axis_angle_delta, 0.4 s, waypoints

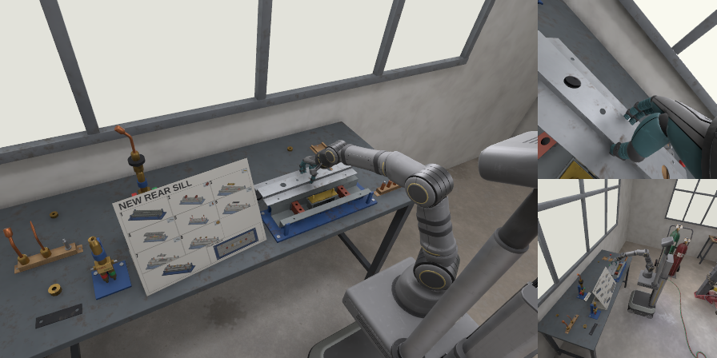R 567 91 127, 0 0 -100, 100 -1 0, 39, tips 11 14 104, 19 66 105, 5 66 105. Base. Camera -161 710 960, 63 -39 -67, -47 -88 7

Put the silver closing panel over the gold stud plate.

position: 0.0 0.0 0.3; rotation: -0.32 0.47 0.82 0.6; gripper: 2.4; thumb: 0.5 3.9 -1.5; index: -0.1 -2.0 -0.4; middle: 0.0 -2.2 -0.7
base: -6.6 -3.4 0.1
